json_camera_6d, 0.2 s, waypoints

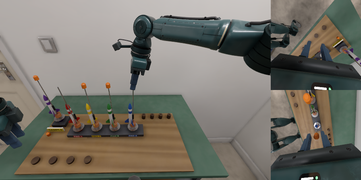R -10 -24 451, -20 81 55, -2 -57 82, 33. L -397 165 369, -3 83 55, -51 -49 70, 34. Base. Head 0 35. Camera 576, 0 -82 -57
{"right": {"position": [-0.010, -0.024, 0.451], "rotation": [-0.979, -0.155, -0.130, -0.019, -0.569, 0.822], "gripper": 0.033}, "left": {"position": [-0.397, 0.165, 0.369], "rotation": [-0.857, 0.262, -0.444, -0.515, -0.490, 0.704], "gripper": 0.034}, "base": [0.000, 0.000, 0.000], "head": [-0.008, 0.611]}

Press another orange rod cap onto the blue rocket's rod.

{"right": {"position": [-0.009, -0.024, 0.452], "rotation": [-0.978, -0.162, -0.135, -0.019, -0.569, 0.822], "gripper": 0.033}, "left": {"position": [-0.397, 0.165, 0.369], "rotation": [-0.857, 0.262, -0.444, -0.515, -0.490, 0.704], "gripper": 0.034}, "base": [0.000, 0.000, 0.000], "head": [-0.009, 0.611]}
